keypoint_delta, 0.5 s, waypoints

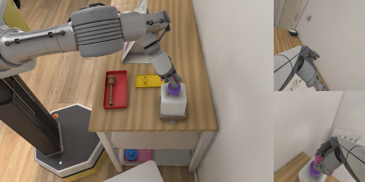R 103 679 548, 38 92 10, 27 -1 -96, 20, tips 16 33 134, 27 69 135, 6 71 135, -11 47 60. L -101 478 1023, 73 34 -59, -56 -19 -81, 104, tips 9 10 133, 25 -112 135, 7 -113 135, -11 -113 131. Base. Camera 927, -6 81 58, 100 8 0

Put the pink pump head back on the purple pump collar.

R501499499499501505501501497t500499500i500502500m500502500r500500500 L500499500499501500499501500t500500500m500500500 B500500500
